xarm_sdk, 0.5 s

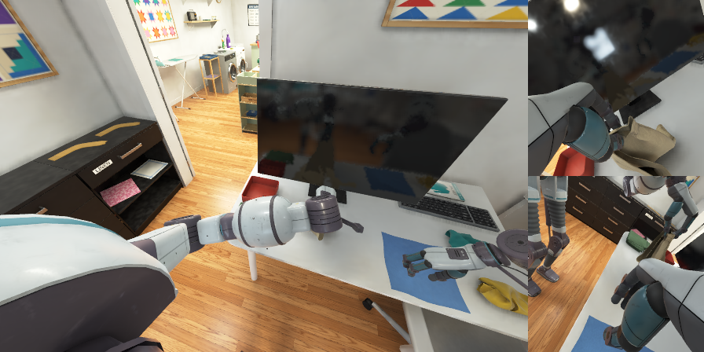R 532 -367 419, 0 0 -100, -11 99 0, 43, tips 21 26 153, 30 90 155, 6 90 154. L 579 10 508, 23 3 -97, -97 -11 -23, 0, tips 24 -53 151, 30 -74 155, 6 -70 153. Base. Head 25 43. Camera 101 36 1080, 66 31 -68, 43 -90 0
right.set_servo_cartesian([531.8, -367.2, 418.6, 180.0, -0.1, -173.8])
right.set_gripper_position(309)
right.move_thumb(21.3, 26.1, 152.9)
right.move_index(30.0, 89.7, 154.8)
right.move_middle(5.7, 89.9, 154.3)
left.set_servo_cartesian([579.0, 10.1, 507.7, -166.4, 0.2, -83.3])
left.set_gripper_position(0)
left.move_thumb(24.0, -53.4, 150.7)
left.move_index(30.3, -73.6, 154.7)
left.move_middle(5.9, -69.6, 153.2)
base.move(0.0, 0.0, 0.0)
head.move(25.3, 42.8)

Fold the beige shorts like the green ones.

right.set_servo_cartesian([532.2, -367.5, 419.2, 180.0, 0.0, -173.9])
right.set_gripper_position(308)
right.move_thumb(21.2, 26.3, 152.9)
right.move_index(30.0, 89.6, 154.9)
right.move_middle(5.7, 89.8, 154.4)
left.set_servo_cartesian([523.2, 4.0, 472.3, -165.2, 0.2, -83.2])
left.move_thumb(25.6, -78.4, 138.4)
left.move_index(28.9, -51.4, 145.3)
left.move_middle(6.9, -61.5, 148.9)
base.move(0.0, 0.1, 0.0)
